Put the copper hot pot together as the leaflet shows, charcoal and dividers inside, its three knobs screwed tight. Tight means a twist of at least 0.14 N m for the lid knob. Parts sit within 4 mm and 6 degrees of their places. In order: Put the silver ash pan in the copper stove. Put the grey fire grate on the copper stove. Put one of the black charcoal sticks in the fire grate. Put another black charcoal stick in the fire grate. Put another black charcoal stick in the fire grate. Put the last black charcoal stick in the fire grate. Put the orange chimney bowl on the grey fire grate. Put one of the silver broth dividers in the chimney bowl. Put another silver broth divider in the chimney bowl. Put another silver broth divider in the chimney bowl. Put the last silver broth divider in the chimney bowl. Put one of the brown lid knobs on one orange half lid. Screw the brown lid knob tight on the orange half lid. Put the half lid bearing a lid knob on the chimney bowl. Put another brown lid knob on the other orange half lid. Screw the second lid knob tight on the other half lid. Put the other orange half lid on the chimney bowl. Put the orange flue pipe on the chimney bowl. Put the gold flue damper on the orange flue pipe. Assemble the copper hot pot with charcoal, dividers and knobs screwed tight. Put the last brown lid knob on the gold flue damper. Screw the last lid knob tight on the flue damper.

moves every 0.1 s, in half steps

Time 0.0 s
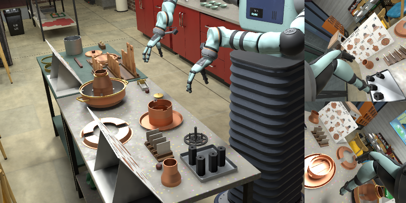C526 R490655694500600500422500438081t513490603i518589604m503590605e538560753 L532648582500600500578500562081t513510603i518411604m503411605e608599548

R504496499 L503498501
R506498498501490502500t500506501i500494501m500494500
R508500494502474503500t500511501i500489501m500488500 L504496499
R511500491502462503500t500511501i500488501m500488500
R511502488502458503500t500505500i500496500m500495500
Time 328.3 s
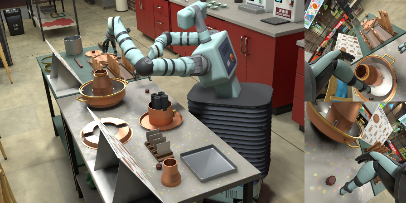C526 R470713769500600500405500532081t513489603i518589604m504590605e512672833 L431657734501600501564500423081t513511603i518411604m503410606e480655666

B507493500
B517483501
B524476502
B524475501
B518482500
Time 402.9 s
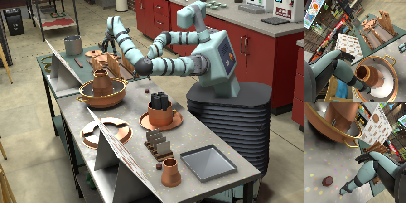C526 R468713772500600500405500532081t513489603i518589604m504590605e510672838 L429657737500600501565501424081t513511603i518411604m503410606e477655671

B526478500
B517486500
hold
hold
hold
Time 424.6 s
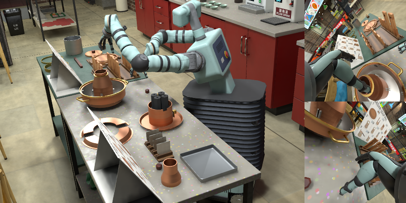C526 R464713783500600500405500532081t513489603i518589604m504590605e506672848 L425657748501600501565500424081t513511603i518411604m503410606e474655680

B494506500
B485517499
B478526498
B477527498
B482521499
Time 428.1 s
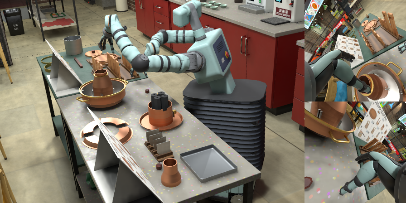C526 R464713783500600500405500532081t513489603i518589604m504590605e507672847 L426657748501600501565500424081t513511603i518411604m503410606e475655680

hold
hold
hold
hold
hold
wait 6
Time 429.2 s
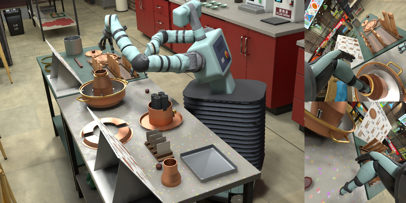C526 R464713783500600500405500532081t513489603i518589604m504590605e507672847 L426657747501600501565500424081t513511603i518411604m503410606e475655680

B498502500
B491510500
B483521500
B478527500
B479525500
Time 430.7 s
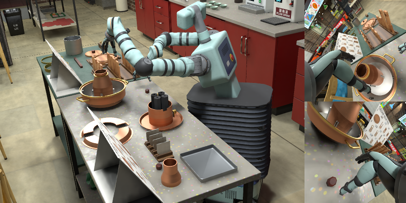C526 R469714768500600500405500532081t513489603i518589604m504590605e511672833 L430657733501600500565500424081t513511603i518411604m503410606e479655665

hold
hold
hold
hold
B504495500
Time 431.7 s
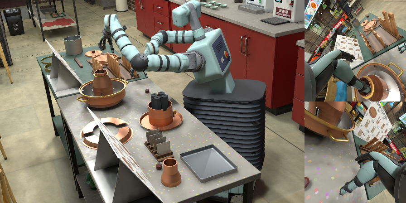C526 R464714784500600499405501532081t513489603i518589604m504590605e507672847 L425658750501600500564499423081t513511603i518411604m503410606e474655680

hold
hold
hold
hold
hold
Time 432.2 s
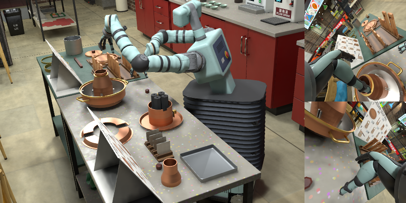C526 R464714783500600500405500532081t513489603i518589604m504590605e507672848 L425657748501600500564500424081t513511603i518411604m503410606e474655680

hold
hold
hold
hold
hold
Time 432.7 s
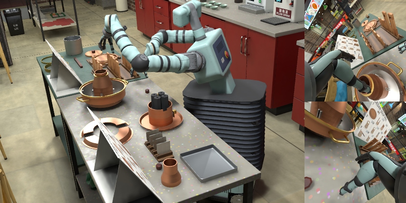C526 R464713783500600500405500532081t513489603i518589604m504590605e507672848 L426657748501600501564500424081t513511603i518411604m503410606e474655680

hold
hold
hold
hold
hold
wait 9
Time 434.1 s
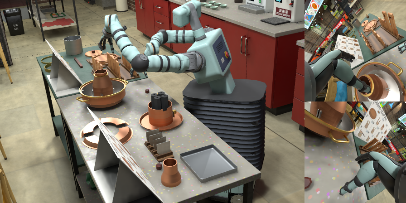C526 R464713783500600500405500532081t513489603i518589604m504590605e507672848 L426657748501600501564500424081t513511603i518411604m503410606e474655680

B497504500
B488514500
B479523500
B477527501
B480523501
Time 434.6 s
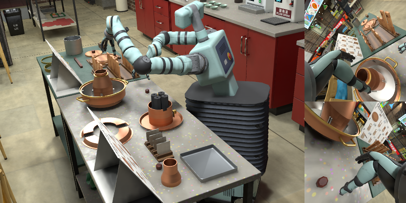C526 R468713771500600500405500532081t513489603i518589604m504590605e510671836 L430657736500600501565500424081t513511603i518411604m503410606e478655669

B489512500
hold
hold
hold
hold
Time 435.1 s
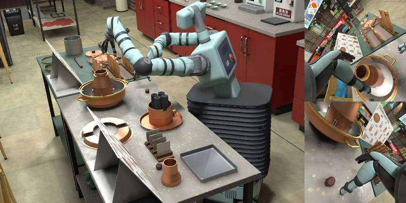C526 R469714769500600499405501532081t513489603i518589604m504590605e512672833 L430658735501600500564499424081t513511603i518411604m503410606e479655666

hold
hold
hold
hold
hold
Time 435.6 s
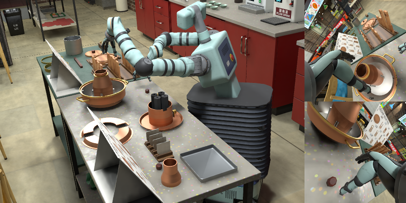C526 R469714768500600500405500532081t513489603i518589604m504590605e511672833 L430657733501600500565500424081t513511603i518411604m503410606e479655665

hold
hold
hold
B502498500
B509490500
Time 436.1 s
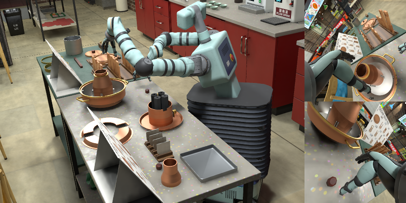C526 R469713768500600500405500532081t513489603i518589604m504590605e511672833 L430657733500600501565500424081t513511603i518411604m503410606e479655666

B519480501
B524474501
B522476501
B514486500
hold
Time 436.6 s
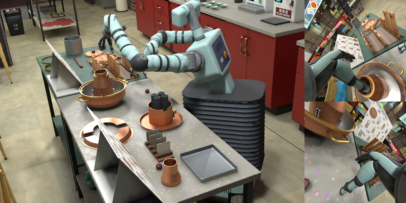C526 R463714783500600499405501532081t513489603i518589604m504590605e506672847 L425658749501600500565499424081t513511603i518411604m503410606e474655679

hold
hold
hold
hold
hold
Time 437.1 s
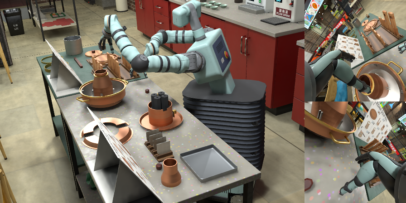C526 R464714782500600500405500532081t513489603i518589604m504590605e506672847 L425657747501600500565500424081t513511603i518411604m503410606e474655679

hold
hold
hold
hold
hold
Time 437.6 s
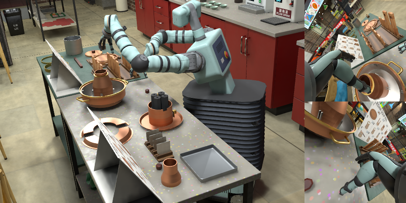C526 R464713782500600500405500532081t513489603i518589604m504590605e506672847 L425657747501600501565500424081t513511603i518411604m503410606e474655679

hold
hold
hold
hold
hold
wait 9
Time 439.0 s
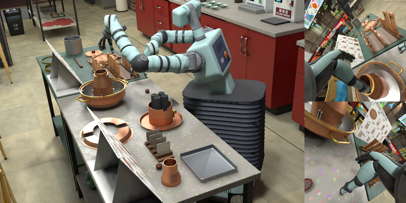C526 R464713782500600500405500532081t513489603i518589604m504590605e506672847 L425657747501600501565500424081t513511603i518411604m503410606e474655679

B498502500
B490510499
B480520499
B474525499
B477523499
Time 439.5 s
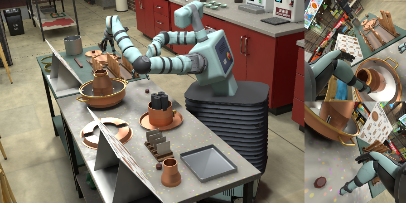C526 R467714775500600499405500532081t513489603i518589604m504590605e510671837 L428657740501600500565500424081t513511603i518411604m503410606e478655669

B486514500
hold
hold
hold
hold
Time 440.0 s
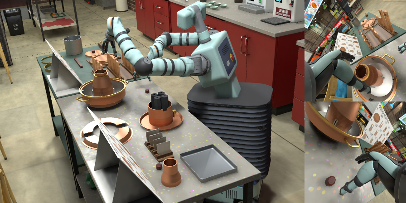C526 R469714769500600499405501532081t513489603i518589604m504590605e512672833 L430658735501600500564499424081t513511603i518411604m503410606e479655666

hold
hold
hold
hold
hold
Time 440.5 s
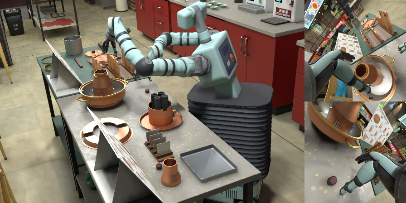C526 R470714768500600500405500532081t513489603i518589604m504590605e512672833 L431657733501600500565500424081t513511603i518411604m503410606e480655665

hold
hold
hold
hold
B506494500
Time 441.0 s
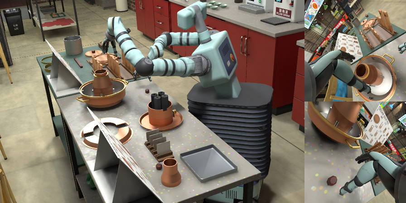C526 R470713768500600500405500532081t513489603i518589604m504590605e512672833 L431657733501600501565500424081t513511603i518411604m503410606e480655665

B516484500
B524477500
B525475499
B519481499
B509492500
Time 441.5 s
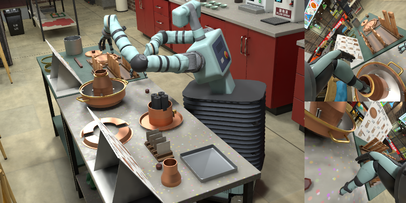C526 R463714784501600499405501533081t513489603i518589604m504590605e506672847 L424658750501600500564499423081t513511603i518411604m503410606e474655680

hold
hold
hold
hold
hold
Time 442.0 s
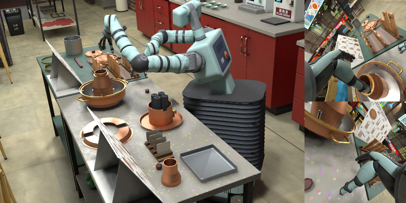C526 R464713782500600500405500532081t513489603i518589604m504590605e506672847 L425657747500600501564500424081t513511603i518411604m503410606e474655680

hold
hold
hold
hold
hold
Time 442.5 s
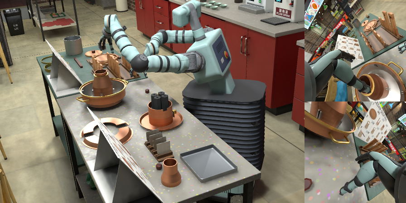C526 R464713782500600500405500532081t513489603i518589604m504590605e506672847 L425657747501600501564500424081t513511603i518411604m503410606e474655680

hold
hold
hold
hold
hold
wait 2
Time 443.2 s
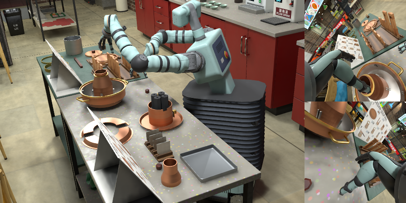C526 R464713782500600500405500532081t513489603i518589604m504590605e506672847 L425657747501600501564500424081t513511603i518411604m503410606e474655680

hold
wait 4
B499501500
B493508500
B483518500
B476524501
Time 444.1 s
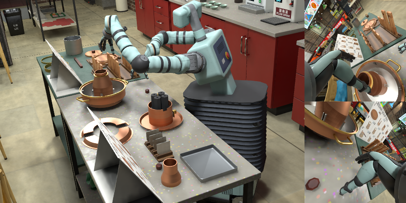C526 R466714777500600499405501532081t513489603i518589604m504590605e508672842 L427658742501600500564499424081t513511603i518411604m503410606e476655674

B476524501
B483517501
hold
hold
hold
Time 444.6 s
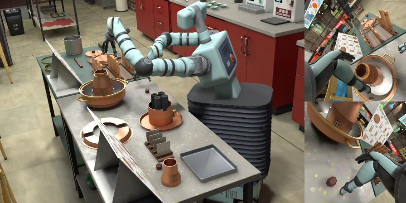C526 R469714769500600499405501532081t513489603i518589604m504590605e512672833 L430658734501600500565499424081t513511603i518411604m503410606e479655666

hold
hold
hold
hold
hold
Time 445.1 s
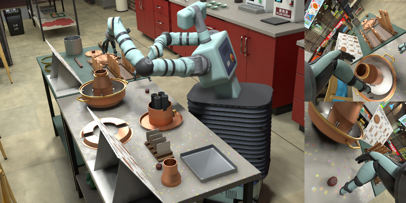C526 R469713767500600500405500532081t513489603i518589604m504590605e511672833 L431657732500600501565500424081t513511603i518411604m503410606e480655665

hold
hold
hold
hold
hold
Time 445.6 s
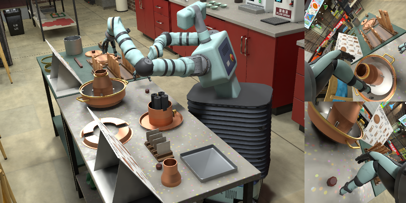C526 R469713768500600500405500532081t513489603i518589604m504590605e511672833 L431657733501600501565500424081t513511603i518411604m503410606e480655665

B502497500
B510489500
B520480501
B525474501
B522476501
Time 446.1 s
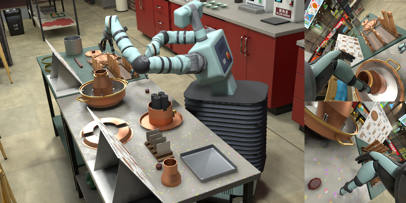C526 R464714780500600500405500532081t513489603i518589604m504590605e508672843 L426658745501600500565500424081t513511603i518411604m503410606e475655676

B513486500
hold
hold
R504496492
hold
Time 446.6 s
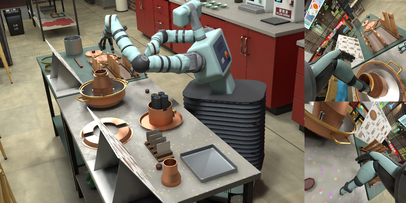C526 R464713781500600500405500532081t513489603i518589604m504590605e506672847 L426657746500600501565501424081t513511603i518411604m503410606e475655679

hold
hold
hold
hold
hold
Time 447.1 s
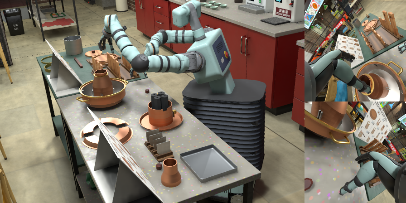C526 R464713782500600500405500532081t513489603i518589604m504590605e506672847 L425657747500600501565500424081t513511603i518411604m503410606e474655679

hold
hold
hold
hold
hold
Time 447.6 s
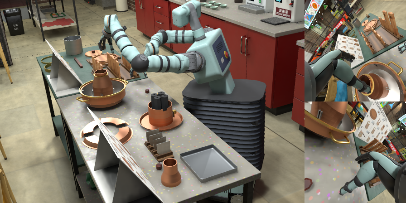C526 R464713782500600500405500532081t513489603i518589604m504590605e506672847 L425657747501600501565500424081t513511603i518411604m503410606e474655679

hold
hold
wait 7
B496503500
B487512499
B477520498
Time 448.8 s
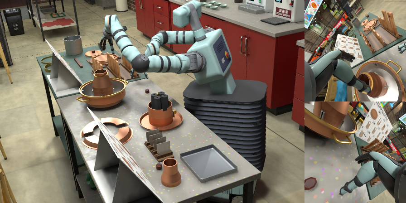C526 R466714779500600499405501532081t513489603i518589604m504590605e507672844 L427658744501600500565499424081t513511603i518411604m503410606e476655676

B473523498
B478519499
B489510499
hold
hold
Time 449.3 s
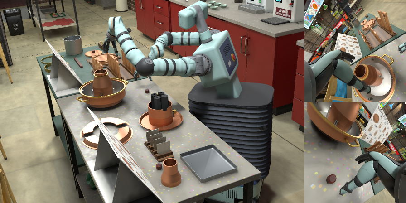C526 R470714770500600500405500533081t513489603i518589604m504590605e513672834 L431658735501600500564500423081t513511603i518411604m503410606e480655667

hold
hold
hold
hold
hold
